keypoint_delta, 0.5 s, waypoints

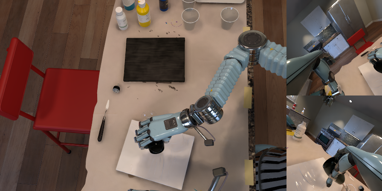R -62 1038 195, -14 98 -13, -97 -17 -19, 57, tips 16 42 128, 24 115 127, 7 116 128, -11 113 123, -28 113 106. L -47 839 4, 0 100 0, 100 0 -10, 108, tips 16 -23 126, 25 -155 127, 6 -155 127, -11 -156 122, -28 -156 103. Camera 1148, -9 94 34, 100 9 0

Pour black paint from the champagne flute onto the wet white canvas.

R503507492482498514511503518t500511501i499488498m500494498r500498500l500500500 L500500500
